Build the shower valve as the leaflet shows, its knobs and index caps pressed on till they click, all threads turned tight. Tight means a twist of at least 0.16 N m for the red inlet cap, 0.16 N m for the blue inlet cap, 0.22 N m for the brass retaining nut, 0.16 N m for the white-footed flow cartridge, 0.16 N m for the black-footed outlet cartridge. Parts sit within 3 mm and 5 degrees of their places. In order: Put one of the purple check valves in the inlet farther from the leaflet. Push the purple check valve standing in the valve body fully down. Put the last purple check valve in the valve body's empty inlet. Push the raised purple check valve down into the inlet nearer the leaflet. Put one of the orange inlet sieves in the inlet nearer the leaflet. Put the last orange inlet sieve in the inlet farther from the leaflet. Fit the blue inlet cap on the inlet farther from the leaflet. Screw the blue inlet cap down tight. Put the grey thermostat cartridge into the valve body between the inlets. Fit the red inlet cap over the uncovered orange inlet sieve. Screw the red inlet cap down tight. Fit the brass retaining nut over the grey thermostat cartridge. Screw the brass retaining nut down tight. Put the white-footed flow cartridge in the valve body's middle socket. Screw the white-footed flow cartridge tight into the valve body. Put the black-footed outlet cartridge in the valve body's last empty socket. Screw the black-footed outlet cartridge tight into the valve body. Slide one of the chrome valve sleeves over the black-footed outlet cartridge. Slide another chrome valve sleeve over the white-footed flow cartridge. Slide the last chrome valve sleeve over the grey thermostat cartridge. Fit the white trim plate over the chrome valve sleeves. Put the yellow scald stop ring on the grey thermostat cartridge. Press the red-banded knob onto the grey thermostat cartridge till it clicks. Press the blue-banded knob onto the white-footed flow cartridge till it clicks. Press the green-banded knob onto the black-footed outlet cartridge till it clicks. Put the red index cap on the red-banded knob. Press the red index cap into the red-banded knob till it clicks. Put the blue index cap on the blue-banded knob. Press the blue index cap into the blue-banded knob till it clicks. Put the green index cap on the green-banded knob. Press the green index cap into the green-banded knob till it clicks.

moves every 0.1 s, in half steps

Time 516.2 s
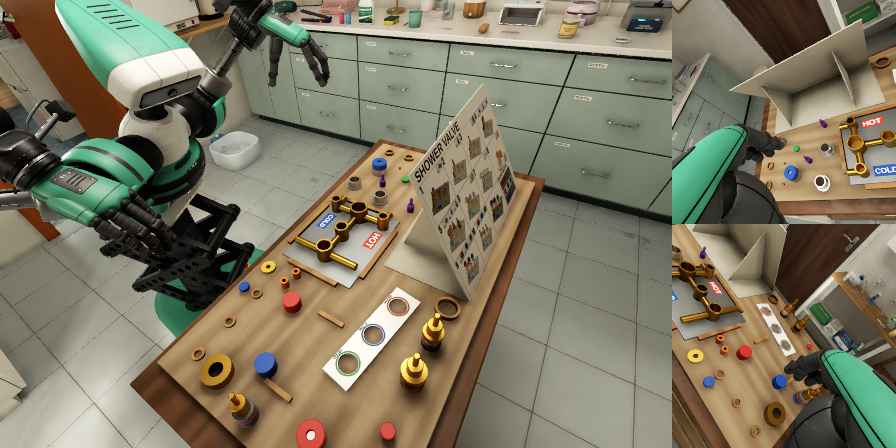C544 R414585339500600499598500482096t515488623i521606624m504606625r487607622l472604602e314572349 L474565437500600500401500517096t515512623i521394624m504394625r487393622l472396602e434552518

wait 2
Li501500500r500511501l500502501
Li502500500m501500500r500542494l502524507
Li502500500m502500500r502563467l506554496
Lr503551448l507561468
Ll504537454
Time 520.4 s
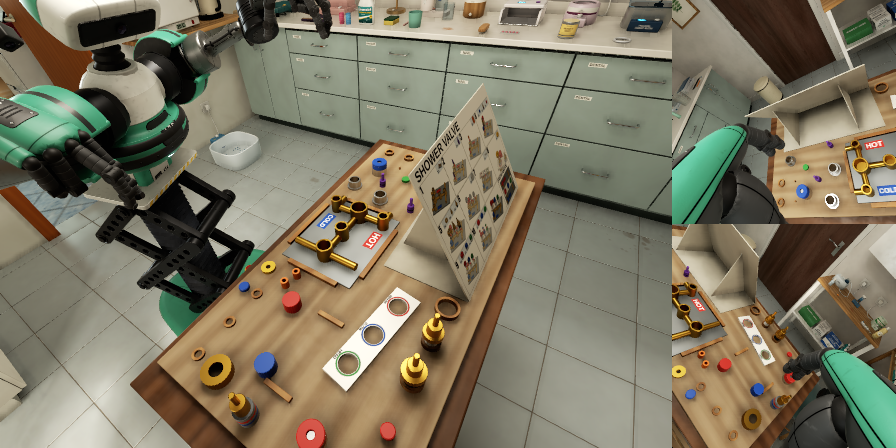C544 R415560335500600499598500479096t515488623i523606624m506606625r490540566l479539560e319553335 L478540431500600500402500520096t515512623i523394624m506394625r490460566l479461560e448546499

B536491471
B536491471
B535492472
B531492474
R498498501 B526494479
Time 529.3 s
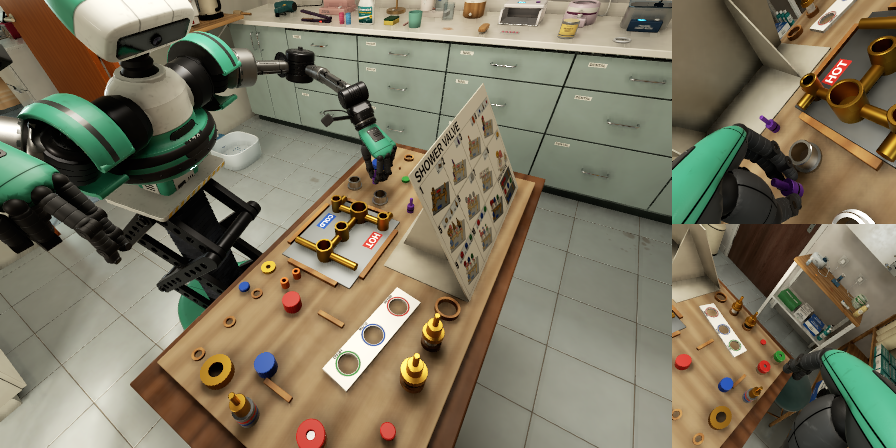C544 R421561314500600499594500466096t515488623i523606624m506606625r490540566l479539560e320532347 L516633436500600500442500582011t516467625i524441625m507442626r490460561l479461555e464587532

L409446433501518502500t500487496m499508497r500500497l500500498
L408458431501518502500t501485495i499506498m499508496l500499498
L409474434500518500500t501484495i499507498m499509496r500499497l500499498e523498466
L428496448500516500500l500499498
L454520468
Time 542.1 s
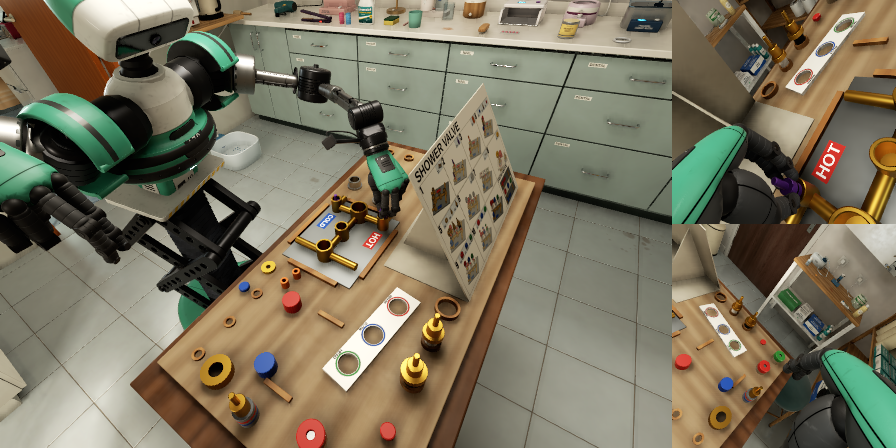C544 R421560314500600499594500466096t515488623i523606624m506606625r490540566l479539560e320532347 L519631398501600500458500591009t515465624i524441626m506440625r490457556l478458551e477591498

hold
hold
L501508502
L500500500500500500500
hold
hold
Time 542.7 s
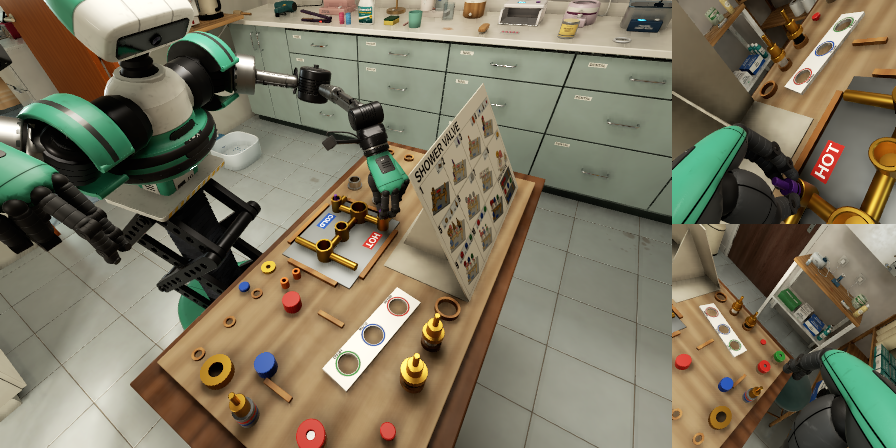C544 R421561314500600499594500466096t515488623i523606624m506606625r490540566l479539560e320532347 L519632398500600500458500591009t515465624i524441626m506441625r490457556l478458551e477591498

hold
L500500500
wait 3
Lt502485495
L500504500t501493498i499505499m500503499
L501506502t500501500i500499500m500499500
L501506502500498500500
Lt500501500i500498500m500498500
Lt500502500i500498500m500498500
L500498500t500503500i500497500m500496500
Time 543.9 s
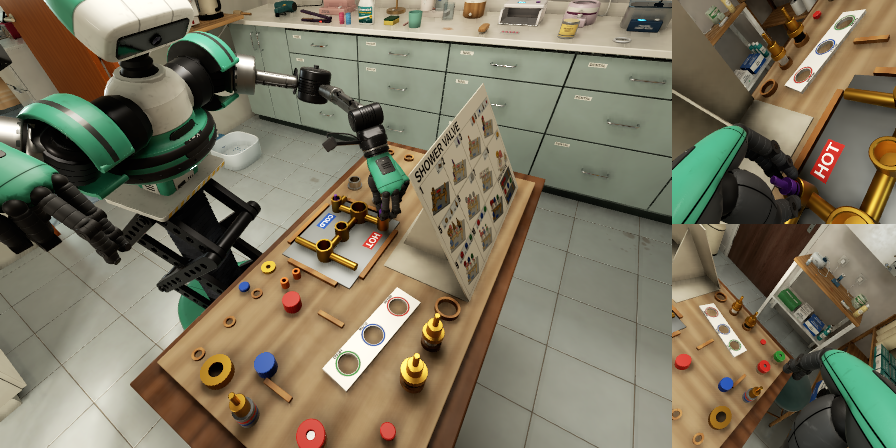C544 R421561314500600499594500466096t515488623i523606624m506606625r490540566l479539560e320532347 L519632398500600500457500590015t515468625i524438626m506438625r490457556l478458551e477591498

L500484500t500506499i499493499m500493500r500501502l500501501
L500464500500502500500t500505500i499495500m500493501r500502506l501502505
L500452500t500503500i500497500m501498501r500502504l501503505
L499452503r500502506l501502505
L498460510r500501505l500500503
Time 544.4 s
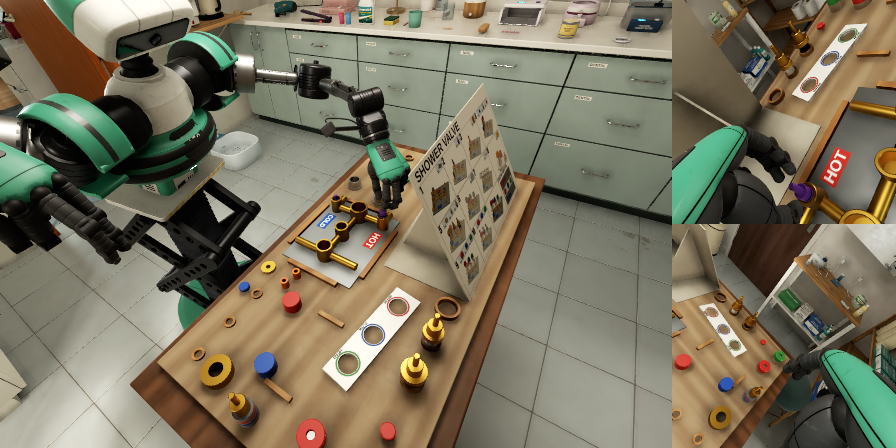C544 R421561314500600499594500466096t515488623i523606624m506606625r490540566l479539560e320532347 L519623399500600500458500591025t515473624i524433626m507433626r490460562l479461556e478588497

L499472521r500501505l500500503
L501490524r500500502
L501500520r500500501
L499504512l500500501
L499502503
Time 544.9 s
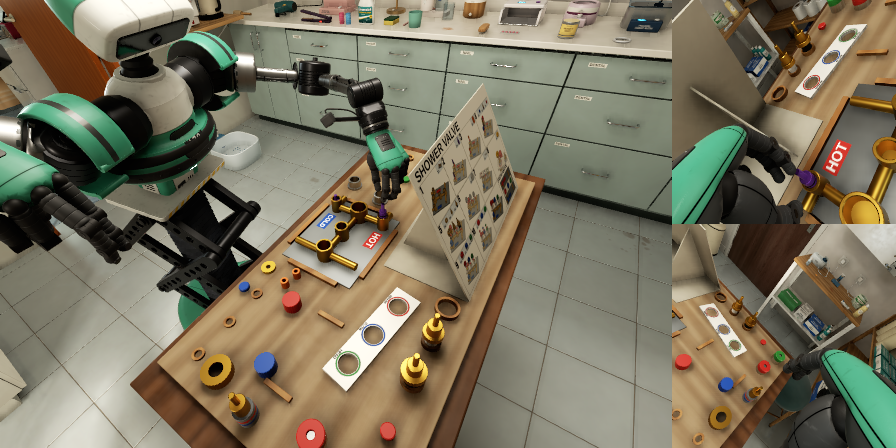C544 R421561314500600499594500466096t515488623i523606624m506606625r490540566l479539560e320532347 L519621403500600500458500591025t515473624i524433626m507433626r490460566l478461559e477587502

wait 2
L500500500
L500504500
L498508501
L498512501
L500512500
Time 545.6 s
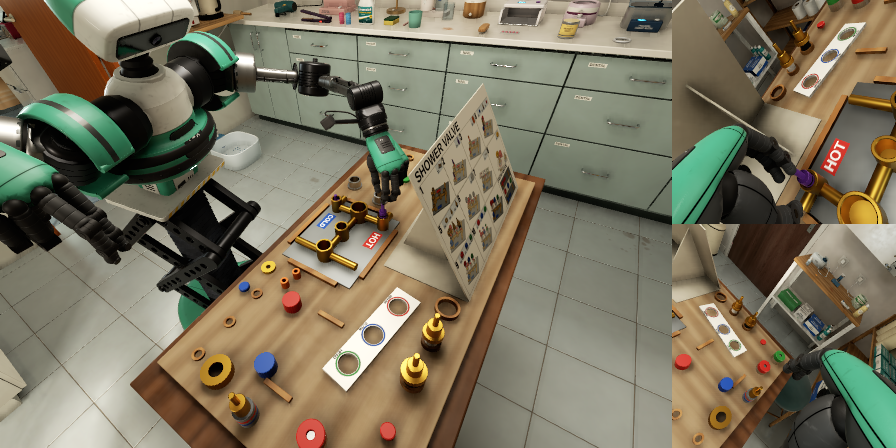C544 R421561314500600499594500466096t515488623i523606624m506606625r490540566l479539560e320532347 L519622403500600500458500591025t515473624i524433626m507433626r490460566l478461559e477588502

L501514502
L499518503
L499522503
L502526504i500499500
L502530504i500497501
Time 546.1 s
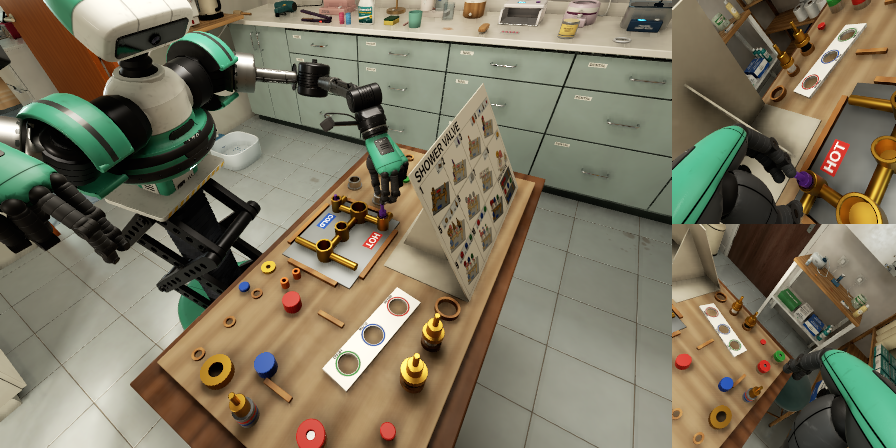C544 R420561314500600499594500466096t515488623i523606624m506606625r490540566l479539560e320532347 L518623403501600499458501591023t515473624i524436625m507433626r490460566l478461559e477589502

L500530504
L499530503i501493502
L500534504i501491503
L500538504i501490503
L504502498500500500500i502488504
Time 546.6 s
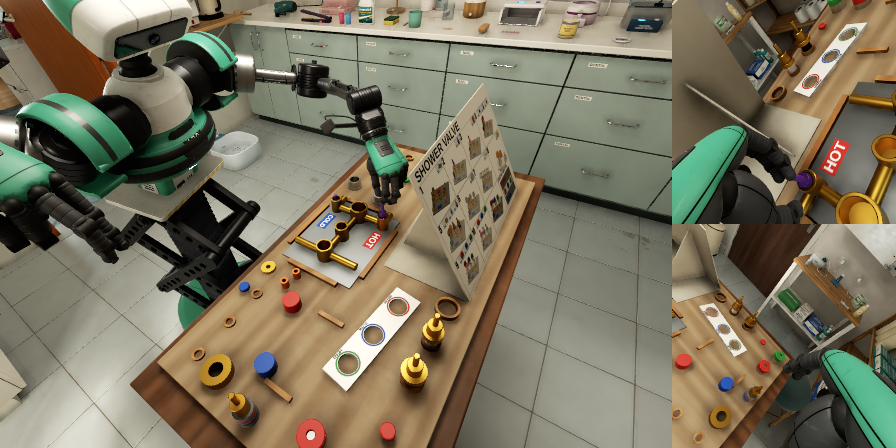C544 R420560314500600499594500466096t515488623i523606624m506606625r490540566l479539560e320532347 L519624403501600497458503591022t515473624i522440623m507433626r490460566l478461559e477590502

Li502487504
Li502488503
L500502500i500501500
Li499506499
hold
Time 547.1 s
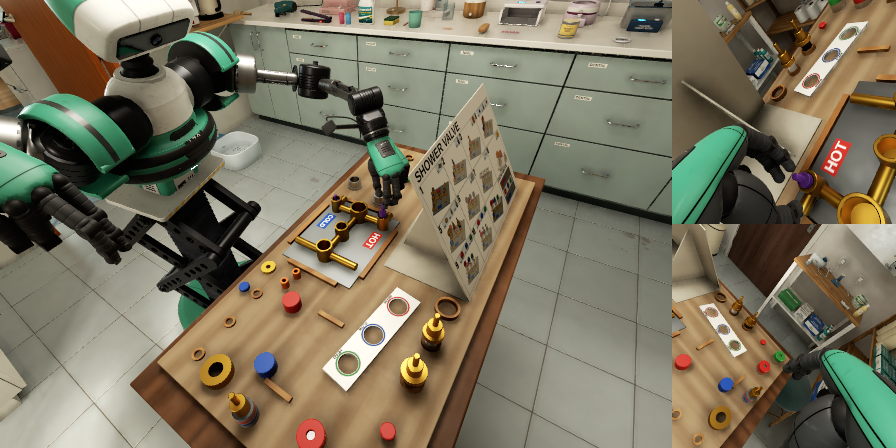C544 R421560314500600499594500466096t515488623i523606624m506606625r490540566l479539560e320532347 L519625402501600498458503591026t515473624i524430626m507433626r490460566l478461559e477590502

hold
L500490500
L500478500i500502499
L498480501503500501500
L497492504505500502500
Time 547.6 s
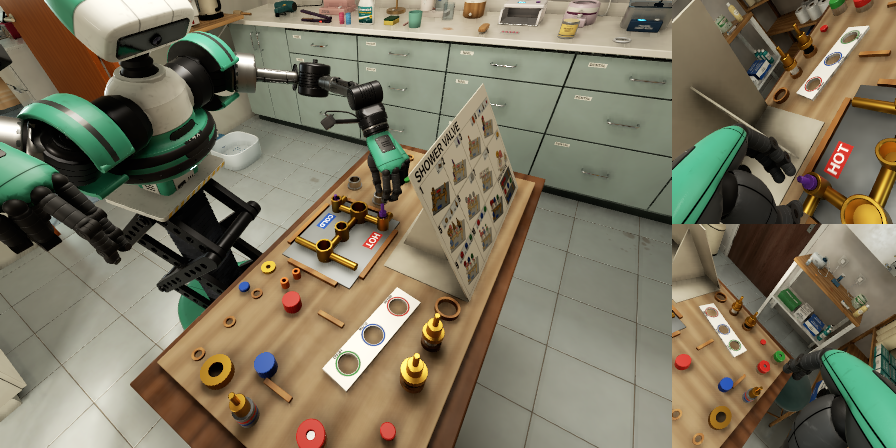C544 R421561314500600499594500466096t515488623i523606624m506606625r490540566l479539560e320532347 L519621403501600498458502591025t515473624i524434625m507433626r490460566l478461559e477588502

L497500504505500502500i500499500
hold
hold
hold
L500500500
L499504503
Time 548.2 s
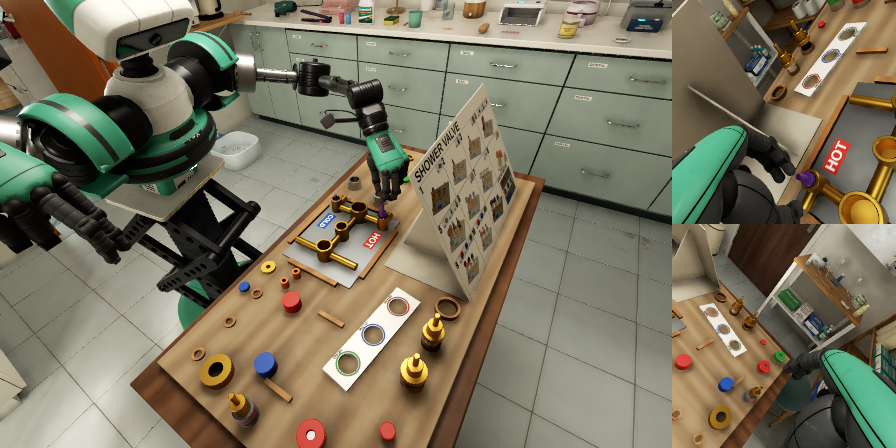C544 R421561314500600499594500466096t515488623i523606624m506606625r490540566l479539560e320532347 L519621403500600501458499591025t515473624i524433625m507433626r490460566l478461559e477588501

L498508505
L498510505
L497512504
L498512501
L500512500
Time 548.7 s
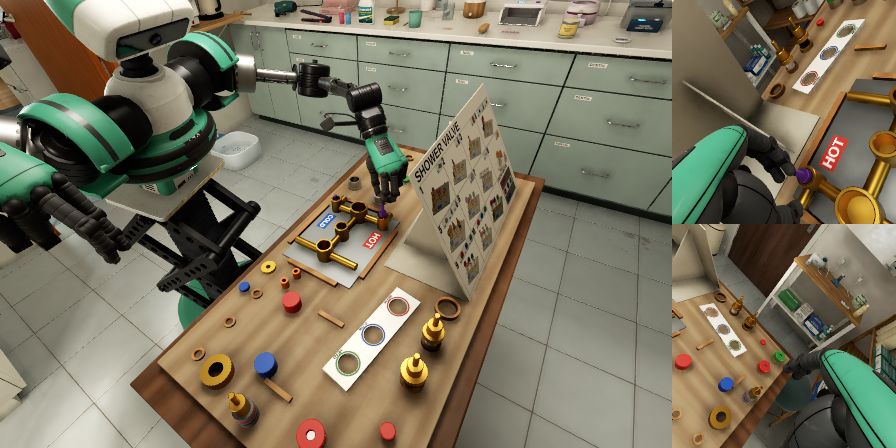C544 R421560314500600499594500466096t515488623i523606624m506606625r490540566l479539560e320532347 L518624404500600500458500591025t515473624i523434625m507433626r490460566l478461559e477589502

L502516499
L502520499501500502500
L500524500i501498501
L501528502i501497502
L501532502i501495503
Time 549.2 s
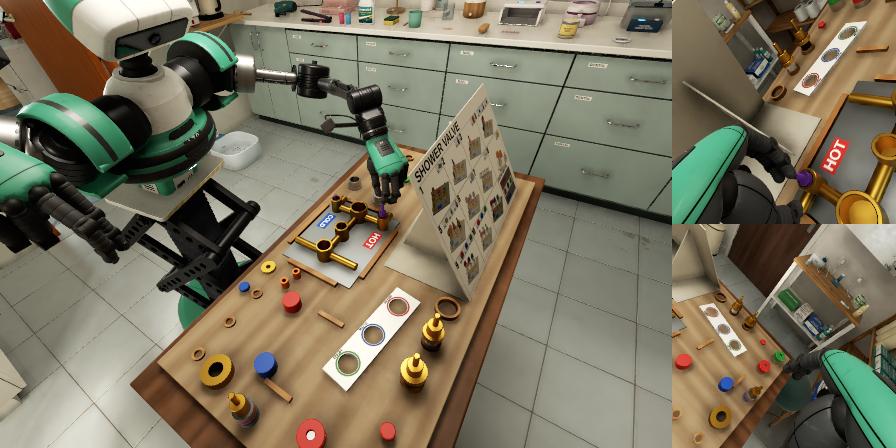C544 R420560314500600499594500466096t515488623i523606624m506606625r490540566l479539560e320532347 L519624403501600498458502591022t515473624i523438624m507433626r490460566l478461559e477590502

L501536502i501494503
L499542503i501492503
L499546503i502490503
L498550505i502488504
L504502500501500502500i502486504
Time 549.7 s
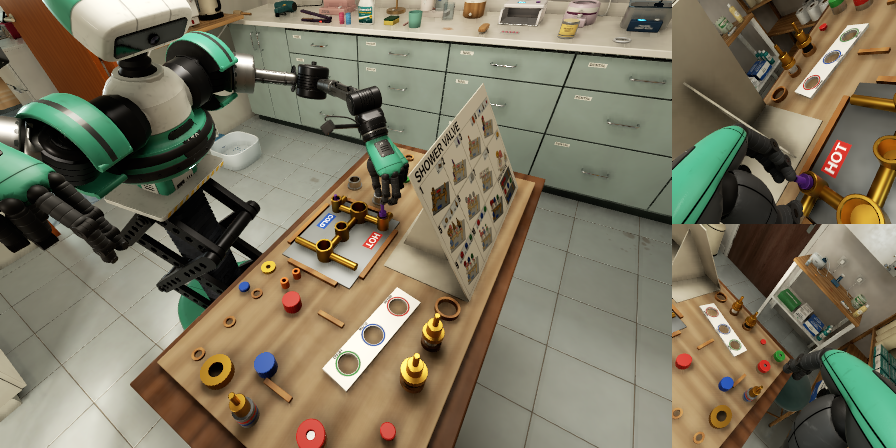C544 R420560314500600499594500466096t515488623i523606624m506606625r490540566l479539560e320532347 L519624402502600497458504591021t515473624i523440623m507433626r490460566l478461559e476590502

L504502500i503484505
Li502486503
Li500503499
Li499508498
hold
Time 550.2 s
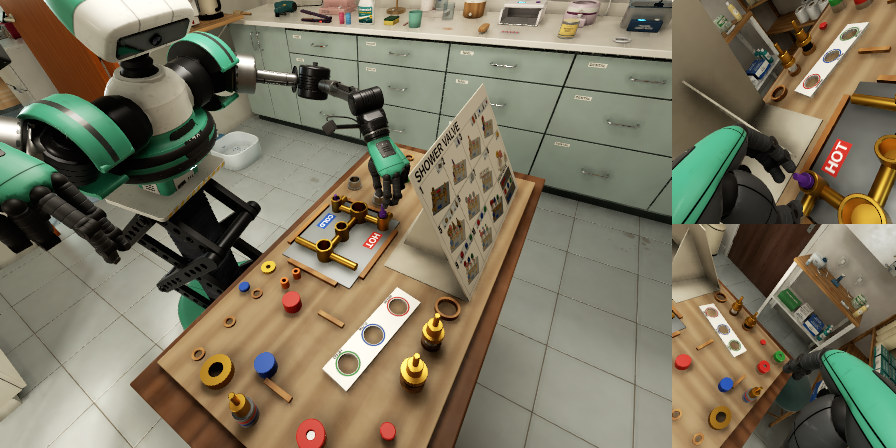C544 R421560314500600499594500466096t515488623i523606624m506606625r490540566l479539560e320532347 L519625402501600497458503591026t515473624i524432626m507433626r490460566l478461559e476590502

L500496500
R502502499 L500488500
L498482501502500499500
L497486504504500500500
L496496505505500502500
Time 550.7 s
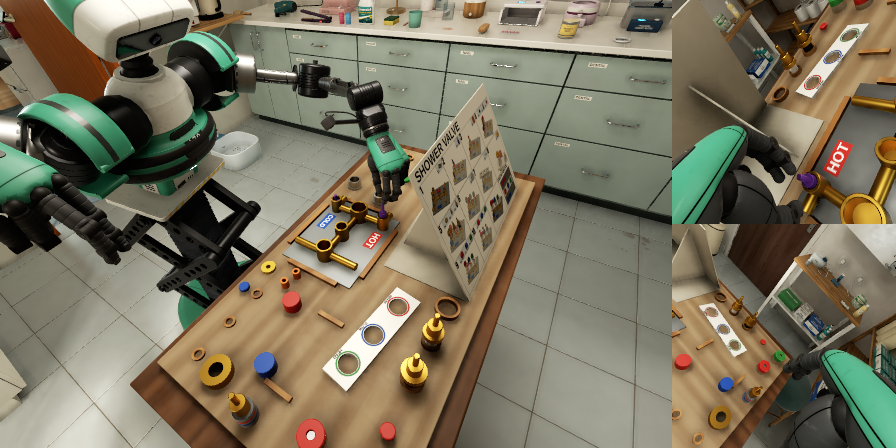C544 R421561314500600499594500466096t515488623i523606624m506606625r490540566l479539560e320532347 L519622403501600499458501591025t515473624i524433626m507433626r490460566l478461559e477589502

hold
L498502501
hold
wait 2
L499506503
L498510505
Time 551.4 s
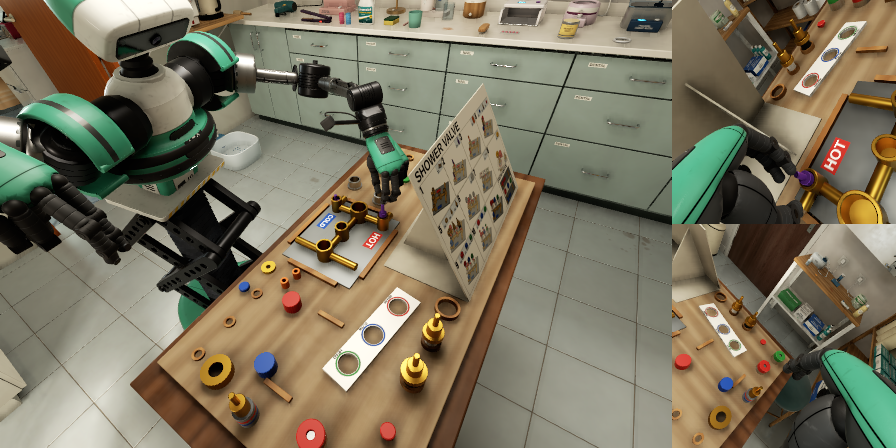C544 R421561314500600499594500466096t515488623i523606624m506606625r490540566l479539560e320532347 L519623403500600500458500591025t515473624i524433626m507433626r490460566l478461559e477589502

L498510505
L498510501
L500514500i499501500
L500518500
L501522502
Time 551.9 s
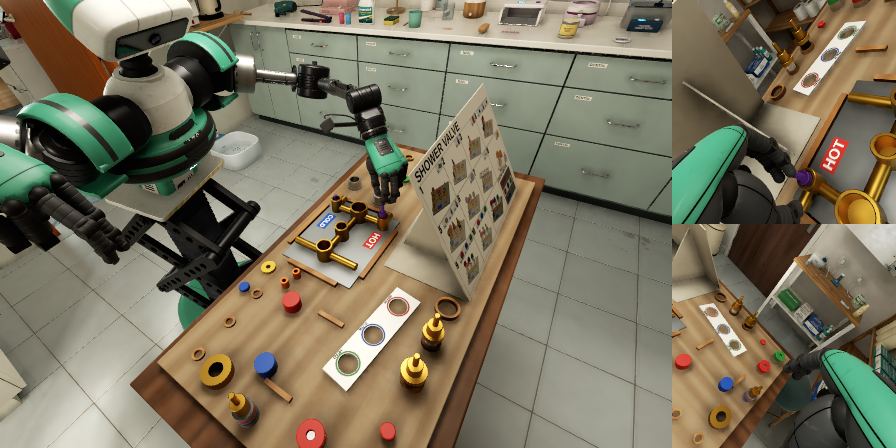C544 R420561314500600499594500466096t515488623i523606624m506606625r490540566l479539560e320532347 L518624403501600499458502591024t515473624i523436625m507433626r490460566l478461559e476590502

L503526501i500498500
L503530501
L501534502i501496501
L500536504i501494502
R504500500 L500540504i501493503
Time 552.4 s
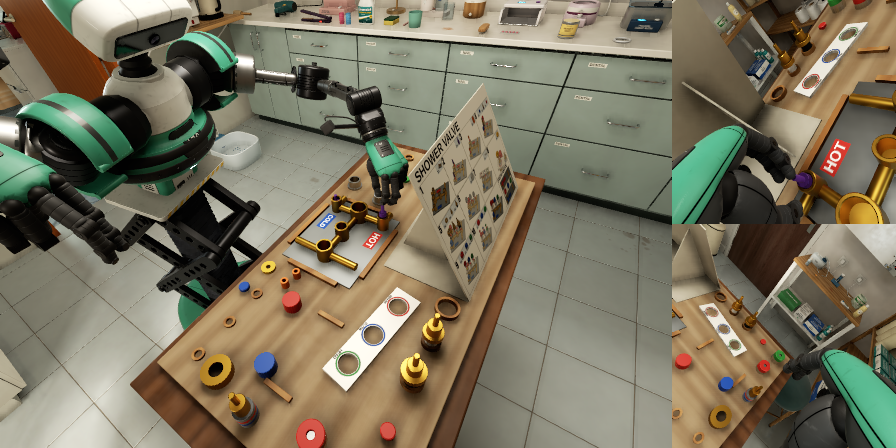C544 R420561314500600499594500466096t515488623i523606624m506606625r490540566l479539560e320532347 L519625402502600497458503591022t515473624i523438623m507433626r490460566l478461559e476591502

L500544504i502492504
L500550504i502490504
L500548504
L502536504i501493502
L500532504
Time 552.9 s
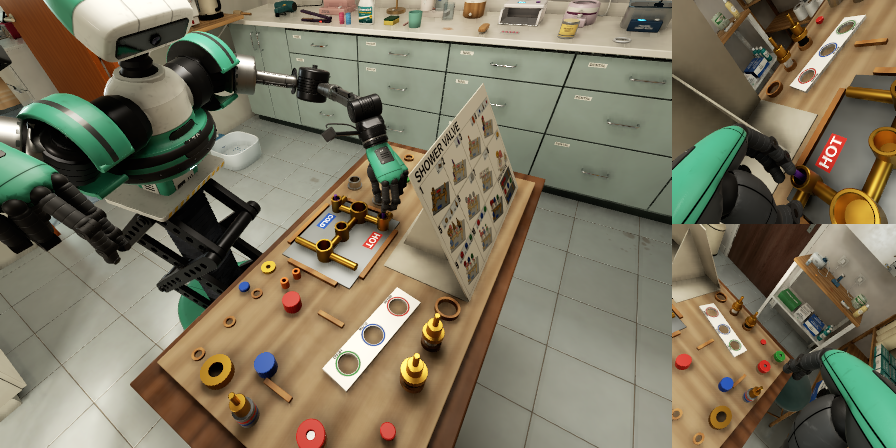C544 R421561314500600499594500466096t515488623i523606624m506606625r490540566l479539560e320532347 L519629403501600498458503591025t515473624i524432626m507433626r490460566l478461559e476592502

L500536504
L500538504
L500542504i501496501
L500548504
L500552504
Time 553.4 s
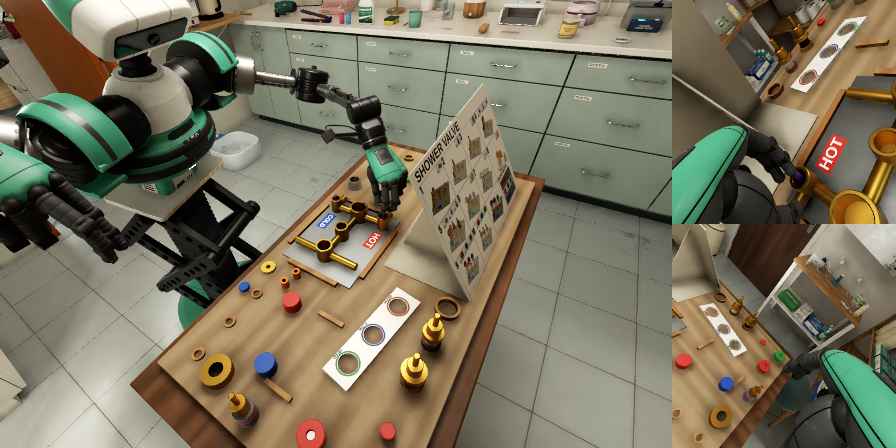C544 R420560314500600499594500466096t515488623i523606624m506606625r490540566l479539560e320532347 L519630402502600496458505591024t515473624i524434625m507433626r490460566l478461559e475593502

L499556507i501495502
hold
hold
L506504499501500502500i501493503
hold
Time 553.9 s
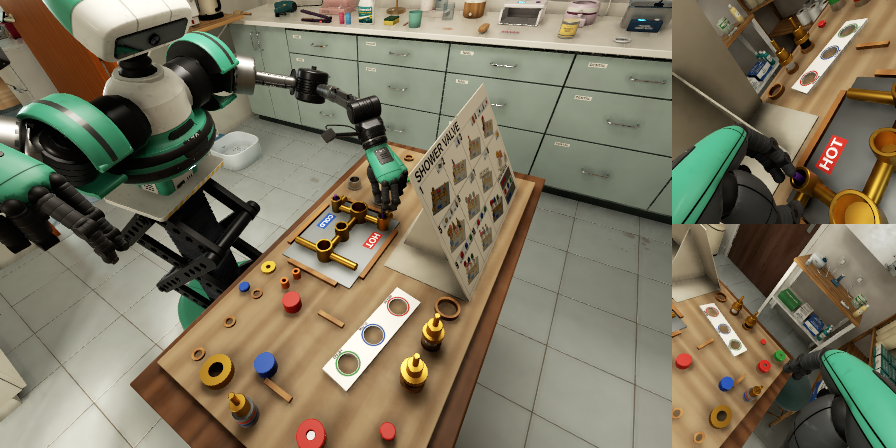C544 R420561314500600499594500466096t515488623i523606624m506606625r490540566l479539560e320532347 L519629402502600494458506590026t515473624i524431627m507433626r490460566l478461559e475594503

hold
Li500503499
L497494499i499505498
hold
L495492496t500502500i500499499m500498499
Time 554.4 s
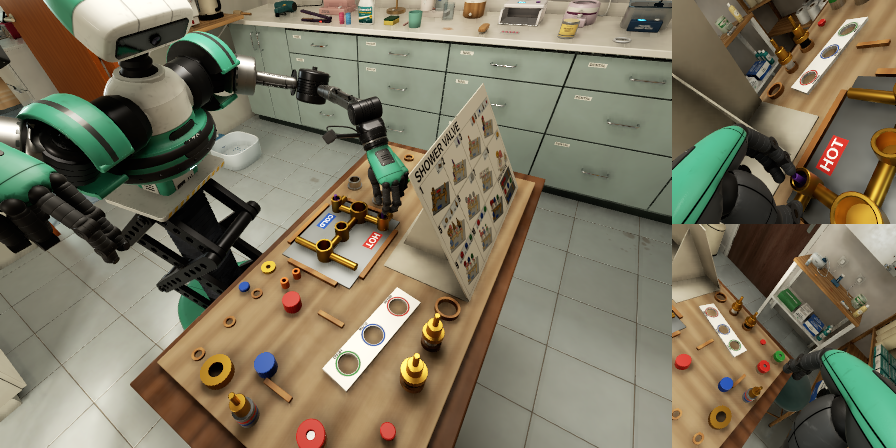C544 R421560314500600499594500466096t515488623i523606624m506606625r490540566l479539560e320532347 L519630402502600495458505591025t515473624i524433626m507433626r490460566l478461559e475594502

L487478489500496500500i500498500
L464474474500492500500m500498500
L436484455503488501500
L417498440503486501500
L411504434503484501500
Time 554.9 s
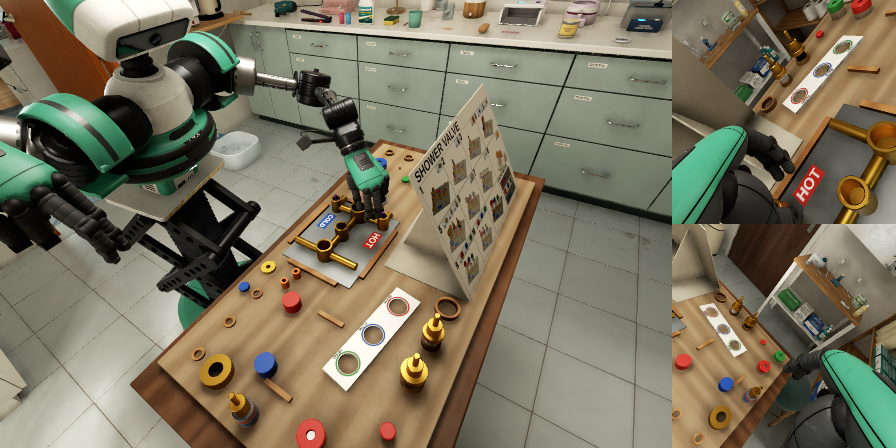C544 R421561314500600499594500466096t515488623i523606624m506606625r490540566l479539560e320532347 L505626391502600497450504586029t514475624i524431626m507431625r490460566l478461559e476593497

L408510433503482501500e502506443
L409512433503482501500e499504433
L409512433501484502500e495508426
L409512433501484502500
L412514435503484501500
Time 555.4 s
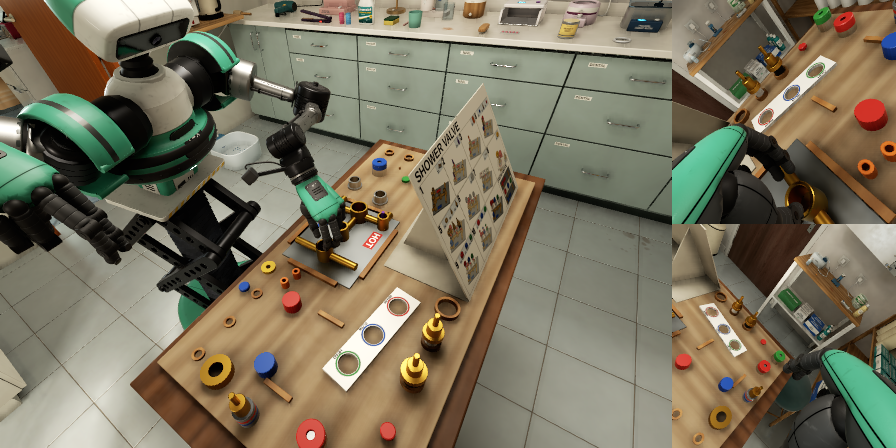C544 R421561314500600499594500466096t515488623i523606624m506606625r490540566l479539560e320532347 L481630373501600499437501577029t514475624i524431626m507431625r490460566l478461559e475596479

R500500500 L417514440503484501500
L431518450503486501500
L450520465501490502500
L471518479
L487510493500498500500
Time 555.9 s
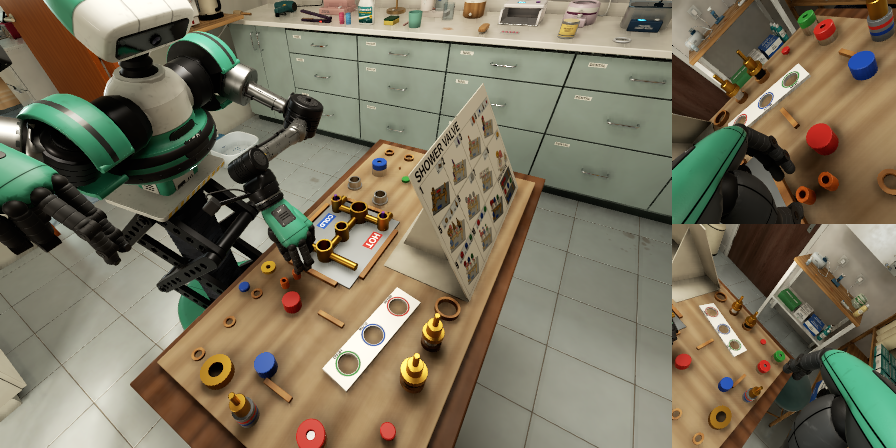C544 R421561314500600499594500466096t515488623i523606624m506606625r490540566l479539560e320532347 L467634363500600501430500571029t514475624i524431626m507431625r490460566l478461559e470598463

hold
hold
hold
L500520500
L500538500e498508505
L501538502
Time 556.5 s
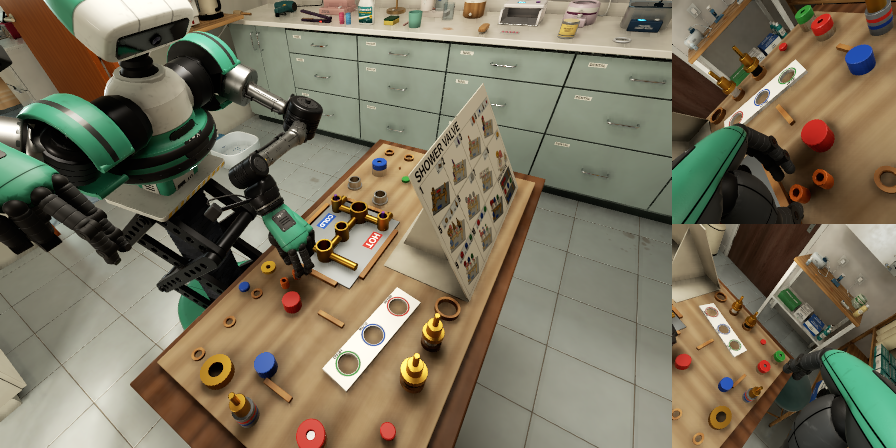C544 R421561314500600499594500466096t515488623i523606624m506606625r490540566l479539560e320532347 L467638363501600501430500571029t514475624i524431626m507431625r490460566l478461559e470600463

L500524500
L500514500
hold
hold
hold
Lt501495500i500506500m500505500
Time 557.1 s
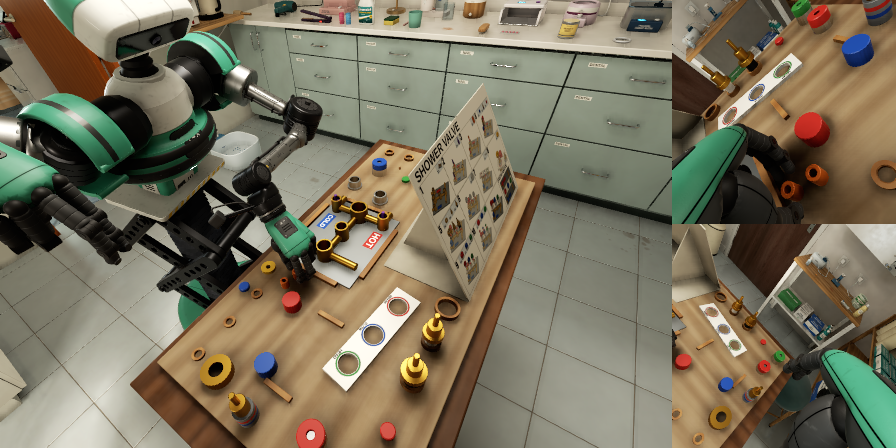C544 R421561314500600499594500466096t515488623i523606624m506606625r490540566l479539560e320532347 L467642363501600501430500571029t514475624i524431626m507431625r490460566l478461559e469601463

hold
Lt500495500i500506500m500506500
Lt500496500i500506500m500506500
Lt500496500i500506500m500506500
Lt500496500i500506500m500506500
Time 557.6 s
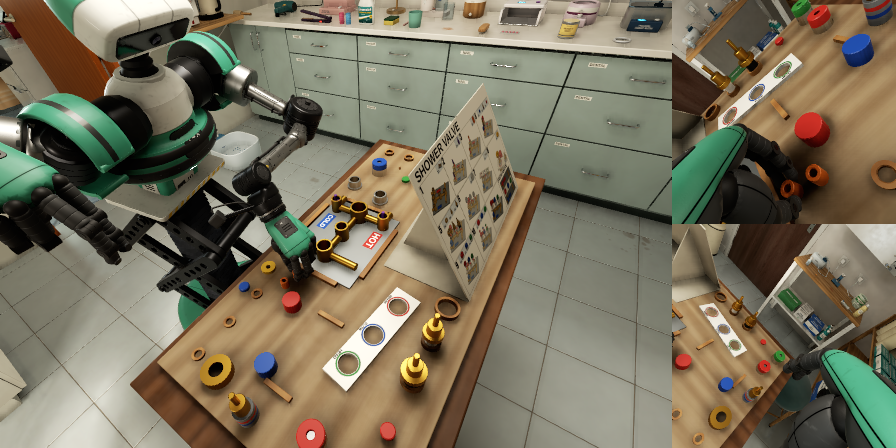C544 R421561314500600499594500466096t515488623i523606624m506606625r490540566l479539560e320532347 L467642363501600501430500571013t515468625i524441626m507440626r490460566l478461559e469601464

Lt500501500i500507500m500501500
Lt500498499i500502499m500502499
L498500501t501493498i499503498m499504498r500500499
Lt501488497i499502498m499505498r500500497l501500497
L501486502500502500500t501491498m500503499
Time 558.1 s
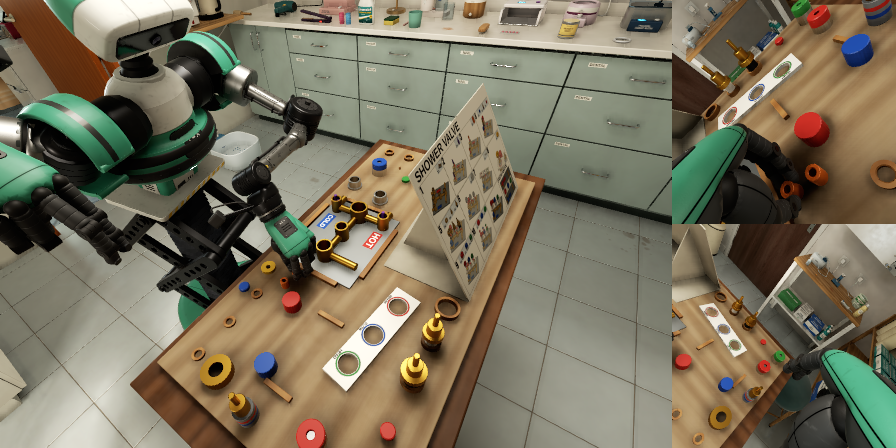C544 R421561314500600499594500466096t515488623i523606624m506606625r490540566l479539560e320532347 L467642363501600501430500571010t515467624i524443625m506442625r490460564l479461558e469601464

L504464503500504500500t501491498i499504499m500504498r500500497
L516440510500508500500t501492498r500500497l501500498
L534424523500510500500l501499498
L560426541500512500500r500500497l500499498
L581446557501514502500i499505498l500500498
